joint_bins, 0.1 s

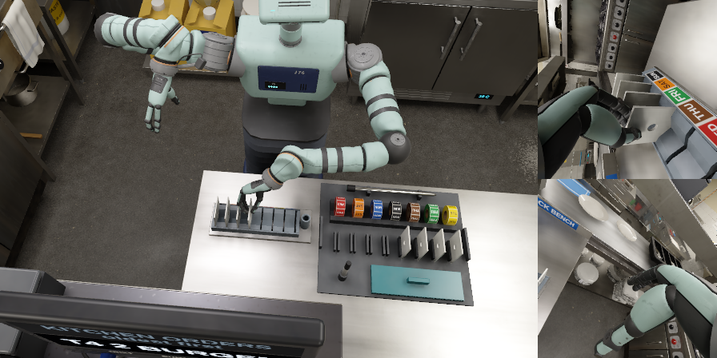R joints 132 95 -75 118 -131 131 -157, 396 -301 363, 0 0 -100, 92 -39 0, 81, tips 13 -10 103, 18 89 104, 3 90 105. L joints 90 37 -72 101 75 -53 9, 515 -84 91, 50 -6 -86, -1 100 -8, 4, tips 12 -32 105, 20 -48 105, 6 -49 105. Torso joints 231. Base. Camera 1071 10 1249, -50 -4 -87, -8 100 0

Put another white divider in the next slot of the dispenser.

128 128 128 128 128 128 128 255 128 128 128 128 128 128 128 128 128 128 128 128 128 128 128 128 35 128 129 128 128 127 128 128 128 128 128 128 128 128
